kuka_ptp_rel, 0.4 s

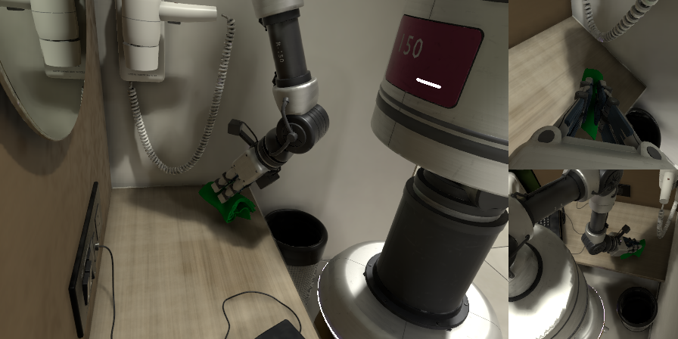R joints 28 104 97 -161 58 11, 347 -249 495, 36 -51 -78, -81 -58 0, 10. Torso joints 52. Camera 502 395 907, -28 -84 -47, -96 26 11

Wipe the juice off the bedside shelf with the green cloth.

PTP_REL {A1 9.19, A2 2.17, A3 -10.61, A4 0.99, A5 -6.34, A6 -4.10}
GRIP(5.4)
